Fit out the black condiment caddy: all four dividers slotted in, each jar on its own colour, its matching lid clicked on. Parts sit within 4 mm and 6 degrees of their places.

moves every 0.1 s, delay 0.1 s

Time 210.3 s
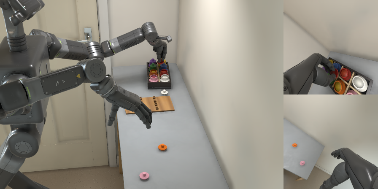C532 R489672482500600500600500508096t515488623i521606624m504606625r487607622l472604602e404622430 L524724694499600500451499413005t515465624i524445625m506445625r490457556l478459551e437700663

L504510497
L499507500
hold
hold
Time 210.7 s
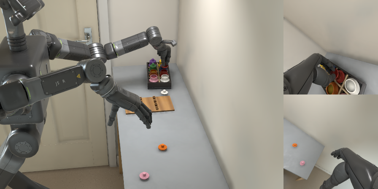C532 R489672482500600500600500508096t515488623i521606624m504606625r487607622l472604602e404622430 L528728692500600500452500412005t515465624i523445625m506444625r490457556l478459551e440700660

hold
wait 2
L498498501
hold
hold
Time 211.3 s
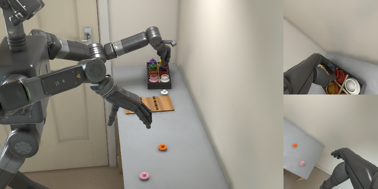C532 R489672482500600500600500508096t515488623i521606624m504606625r487607622l472604602e404622430 L527728692500600500452500412005t515465624i523445625m506444625r490457556l478459551e440700660

L499499500
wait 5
L500508500500500502500
L500516500501500504500
L500519499
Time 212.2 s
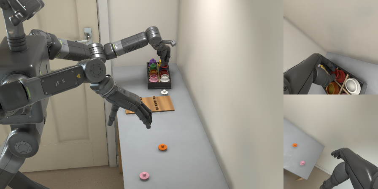C532 R489672482500600500600500508096t515488623i521606624m504606625r487607622l472604602e404622430 L527729693499600500452499412005t515465624i523445625m506444625r490457556l478459551e440700660

L500517500
L500517500
L499515500500500500500
L498519499
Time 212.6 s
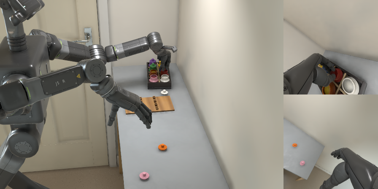C532 R489672482500600500600500508096t515488623i521606624m504606625r487607622l472604602e404622430 L528736693497600501452499412005t515465624i523445625m506445625r490457556l478459551e440702659

L499522500t502484494
L499523500
hold
hold
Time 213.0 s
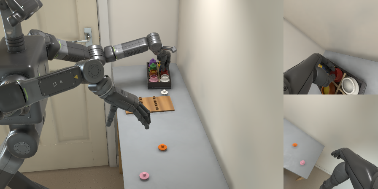C532 R488672481500600500600500509096t515488623i521606624m504606625r487607622l472604602e404622430 L528736692499600501452501412005t515465624i523445625m506445625r490457556l478459551e440702658

L499516500t501492498i499503499m500504498
L498511500t500499500i500499500m500500501
L498505500t500501500m500499500
L498499499t500502500i500498500m500498500
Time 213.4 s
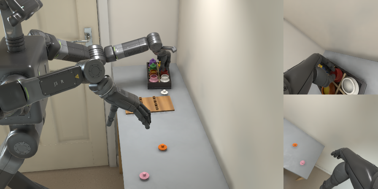C532 R489672482500600500600500509096t515488623i521606624m504606625r487607622l472604602e404622430 L528736692498600501452500412005t514465624i523445625m506444625r490457556l478459551e440702658

L499496499t500502500i500497500m500497500e500496503
L499492500t500503500i500497500m500497500
L499487500i500497500m500497500
L499483499500501500500t500503500i500495500m500496500r500501501l500501501
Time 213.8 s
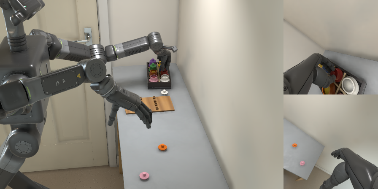C532 R489672482500600500600500508096t515488623i521606624m504606625r487607622l472604602e404622430 L528735692496600501452499412011t514468624i523442625m506441625r490457556l478459551e440701659

L499480492500504500500t500501500m500496500r500501502l501502503
L498480484500507500500i500497501r500502506l501502505
L498486473500512499500i500498501r500501504
L498492465499517499500r501502504
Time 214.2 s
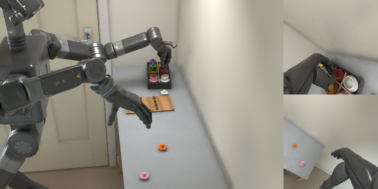C532 R489672482500600500600500508096t515488623i521606624m504606625r487607622l472604602e404622430 L527728689496600501448499415018t514470624i523437625m506437625r490459559l478461554e440700660

L498497460499519499500t501500501m501500500r500502503l500500502
L498499460499519499500r500501503
L498503460499518499500l500500502
L498508461499518499500r500499502
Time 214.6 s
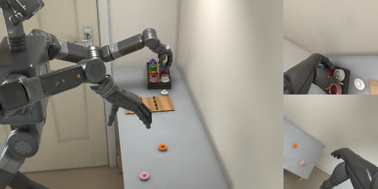C532 R489672482500600500600500508096t515488623i521606624m504606625r487607622l472604602e404622430 L527726674498600501428500431019t515470624i523436626m506436625r490461564l478461557e436705660

L498521468499515499500l501500502
L498534476499512499500
L499536487
L499530495499502500500
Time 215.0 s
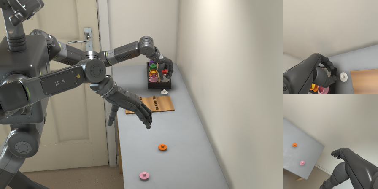C532 R489672482500600500600500508096t515488623i521606624m504606625r487607622l472604602e404622430 L527734660500600501415500448019t515470625i523436626m507436625r490460566l479461559e432711659

L500519500
L500512500e497501501
L500506500
L499502501
